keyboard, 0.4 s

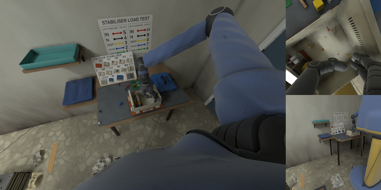R 50 725 510, 17 98 -6, 92 -18 -35, 23, tips 0 22 142, 15 68 178, -15 67 178. Base. Head -17 53. Camera 1578, 0 80 60, 100 0 0

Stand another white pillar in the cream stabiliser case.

> a1 f7 j1 x1
